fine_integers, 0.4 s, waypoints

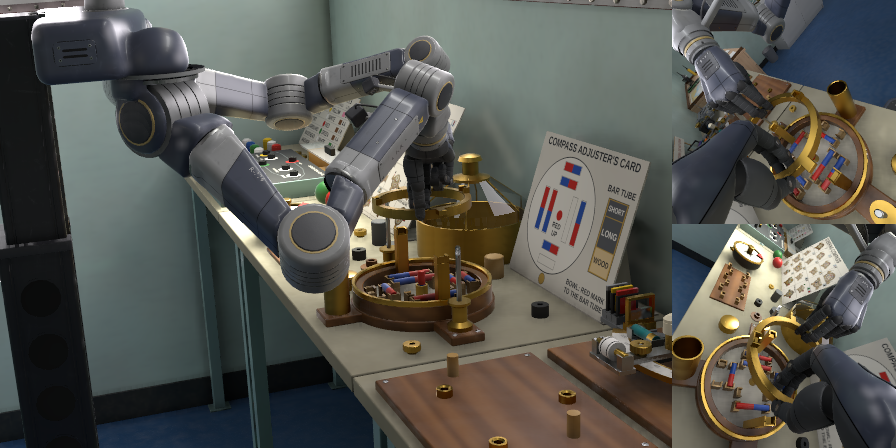R 474 -169 188, 0 -1 -100, 37 93 0, 4, tips 15 38 124, 25 57 125, 7 57 125, -10 43 55, -22 42 51. L 530 -27 188, 0 0 -100, 37 93 0, 4, tips 14 -38 124, 23 -57 126, 6 -57 125, -10 -43 56, -22 -41 51. Base. Camera -53 -1600 588, 25 93 -26, 96 -28 -6
47404,-16924,18820,5860,30843,-77,440,1533,3755,12384,2460,5699,12541,693,5692,12527,-999,4332,5545,-2185,4179,5070,53034,-2728,18761,-5949,-30807,39,449,1443,-3750,12374,2327,-5690,12571,582,-5709,12505,-1018,-4270,5564,-2183,-4142,5080,0,0,0

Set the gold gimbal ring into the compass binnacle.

47101,-16883,17273,5804,30870,-53,0,1833,6356,11184,2063,4199,11868,558,4256,11765,-1033,4278,5552,-2146,4178,5069,52606,-2632,17268,-5881,-30819,-25,0,1699,-6404,11173,2063,-4194,11968,518,-4319,11776,-1051,-4217,5598,-2129,-4099,5174,-4,-33,-2
